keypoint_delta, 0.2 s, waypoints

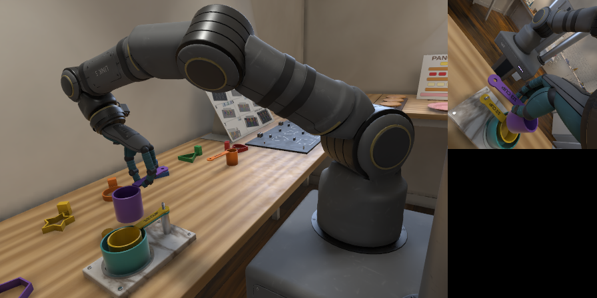R -179 228 510, -2 100 -5, 87 -1 -50, 13, tips 13 27 104, 21 52 106, 6 53 105. Base. Camera 1254, -2 33 94, 100 7 0

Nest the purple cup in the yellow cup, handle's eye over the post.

R490521483510499494486499504t502513495i499492498m499495497 B501500500
